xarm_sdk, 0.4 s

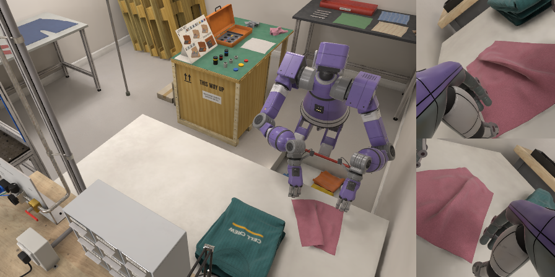R 561 88 863, -1 0 -100, 88 48 0, 29, tips 15 25 124, 21 68 125, 4 68 125, -12 70 122. L 512 292 856, 2 0 -100, -100 -7 -2, 28, tips 15 -26 125, 21 -68 126, 4 -68 126, -13 -69 122. Base. Camera 1580 289 2067, -62 -42 -67, -55 83 -2
right.set_servo_cartesian([560.8, 88.3, 863.2, -179.8, -0.3, 118.7])
right.set_gripper_position(253)
right.move_thumb(15.2, 24.7, 124.3)
right.move_index(20.7, 68.2, 125.3)
right.move_middle(4.1, 68.3, 125.2)
right.move_ring(-12.4, 69.6, 121.5)
left.set_servo_cartesian([512.2, 292.1, 855.8, -178.6, 0.0, -86.1])
left.set_gripper_position(244)
left.move_thumb(14.9, -25.8, 124.8)
left.move_index(21.1, -68.3, 125.8)
left.move_middle(3.8, -68.5, 125.7)
left.move_ring(-12.6, -68.9, 121.7)
base.move(0.0, 0.0, 0.0)

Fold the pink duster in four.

right.set_servo_cartesian([570.4, 112.9, 837.8, -180.1, -0.1, 119.4])
right.set_gripper_position(252)
right.move_thumb(14.8, 24.1, 124.3)
right.move_index(20.7, 68.1, 125.4)
right.move_middle(4.0, 68.2, 125.2)
right.move_ring(-12.5, 70.1, 121.6)
left.set_servo_cartesian([513.5, 297.2, 836.7, -180.1, -0.1, -86.1])
left.move_thumb(15.0, -26.4, 124.8)
left.move_ring(-12.6, -68.2, 121.7)
base.move(0.1, 0.0, 0.0)
